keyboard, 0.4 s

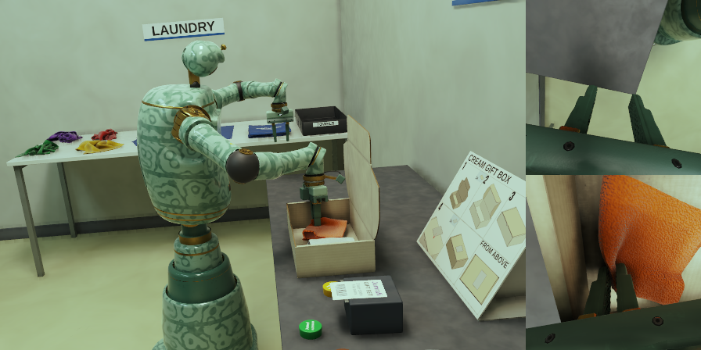R 122 603 1528, -1 99 -12, 23 -12 -96, 9. L 43 455 2142, 0 100 -1, -100 0 -2, 41. Base. Camera 638, -2 27 96, 100 8 0

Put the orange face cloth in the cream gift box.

R> d1 r2 z17
